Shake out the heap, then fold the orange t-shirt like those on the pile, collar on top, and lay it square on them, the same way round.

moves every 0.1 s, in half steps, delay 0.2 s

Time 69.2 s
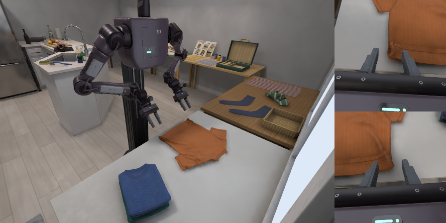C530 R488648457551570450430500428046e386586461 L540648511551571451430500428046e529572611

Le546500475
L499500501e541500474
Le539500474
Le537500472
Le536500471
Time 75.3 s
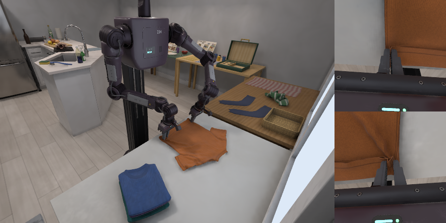C530 R499668452488599512430500428010e424601480 L547668501477595521431499428003e572567550

R497500500
hold
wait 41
R496488501494500494500 L496488501494500491500
R493478504489500489500 L493478504487500484500
R491476506485500484500 L491474508483500483500
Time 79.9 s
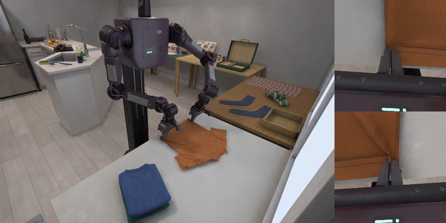C530 R499667452488599511430500428004e424601479 L547668501478595520431499428003e572567550

R490476507485500484500 L490474510482500481500
R489478508485500484500 L487478510479500479500
R487482510483500483500 L486482511479500479500
R484486513482500481500 L483484514478500477500
R481488515482500481500 L480486517476500476500
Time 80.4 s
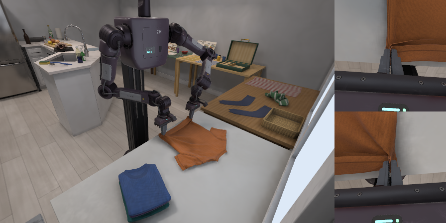C530 R497661454503600497430500428004e412599478 L545662504496600503431500428003e574563563

R479488518483500480500 L477488520476500476500
R477490520483500480500e448474453 L477490520476500476500
R480494517483500483500e465478444 L481492515479502479500
R486498511486500486500e482484459 L484494510482502484500e501480524
R489498511487500487500 L489496508483500486500e507482502
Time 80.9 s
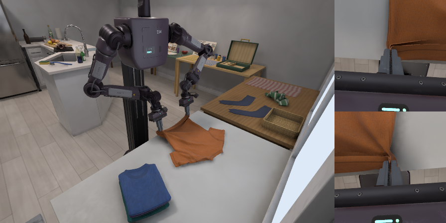C530 R492658459521596480430500428004e395593469 L540659509519597482430500428003e572560578

R489498508487500487500 L490498507483498486500
R489500508487500487500 L490500507485498484500
R487502510486500486500 L491500508485500484500
R489504508486500486500 L493500510485500484500e499534445
R489506508485500484500 L493502510485498481500e487554440
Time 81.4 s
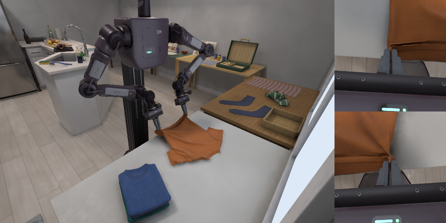C530 R489658461533589468430500428004e391590462 L537658511531589468430499428003e573557578

R487506510483500483500 L491506511483498480500e471570444
R487508510483500483500 L487508507482500481500e455572482
R487510510485500484500 L487508507483500483500e436566549
R490510510485500484500 L491508508485498484500e428552584
R490510510485500484500 L494510511483498483500e427538580
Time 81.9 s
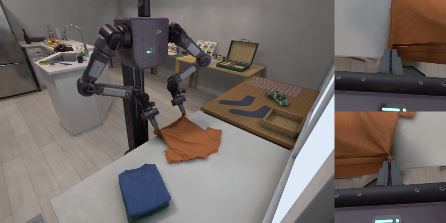C530 R486660464546577455430500428004e389588464 L534660514544578455430499429003e568571567

R489514511483500483500 L494512511482500481500e424532568
R489518508482500481500 L493514510480500480500e424530557
R489518508483500483500 L491516508482500481500e430526540
R493512507487500487500 L493512507487500487500e446518525
R496506504 L497506503494500494500
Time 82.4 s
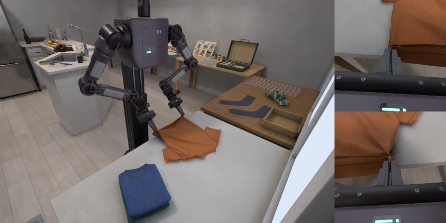C530 R484664466556562445430500428004e389589468 L533663516556563445430499428003e547583586

R499502501499500499500
hold
hold
L499500501
hold
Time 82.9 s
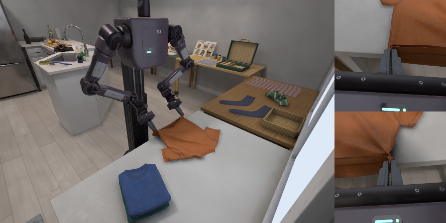C530 R483666467559555442430500428004e390590471 L532665517559556442430499428003e541585589

hold
hold
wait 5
R499500499501500499540 L500498500500500500540
L500498500500500500540
R499498501500500500500 L499500499500500500540
